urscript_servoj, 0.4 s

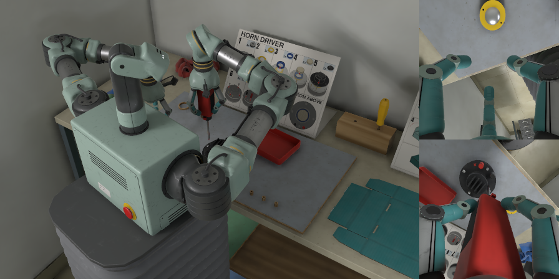R joints 94 -11 -76 87 -134 130 122, 387 152 1054, -1 0 -100, -33 94 0, 41, tips 0 -28 144, 26 13 145, -25 13 145. L joints 98 78 -102 134 -124 103 -49, 329 354 946, 0 0 -100, 29 -96 0, 60, tips 0 38 147, 33 -19 147, -33 -19 147. Torso joints 374. Base. Camera -456 -784 1986, 51 57 -64, 71 -70 -5
servoj([1.6344, -0.1833, -1.3332, 1.5184, -2.3311, 2.2604, 2.1312]) # right
rq_move(181) # right
set_thumb([0.000, -0.028, 0.144]) # right
set_index([0.026, 0.013, 0.145]) # right
set_middle([-0.025, 0.013, 0.145]) # right
servoj([1.7080, 1.3578, -1.7821, 2.3459, -2.1715, 1.7987, -0.8502]) # left
rq_move(147) # left
set_thumb([0.000, 0.038, 0.147]) # left
set_index([0.033, -0.019, 0.147]) # left
set_middle([-0.033, -0.019, 0.147]) # left
set_torso([0.374])
set_base([0.000, 0.000, 0.0000])

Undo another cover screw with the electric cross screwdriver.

servoj([1.5639, -0.2627, -1.3697, 1.3483, -2.4027, 2.2038, 2.0563]) # right
rq_move(208) # right
set_thumb([0.000, -0.003, 0.132]) # right
set_index([-0.008, -0.005, 0.124]) # right
set_middle([0.009, -0.004, 0.124]) # right
servoj([1.6987, 1.3556, -1.7718, 2.3493, -2.1746, 1.8026, -0.8462]) # left
set_thumb([0.000, 0.038, 0.146]) # left
set_base([0.000, 0.000, -0.0003])
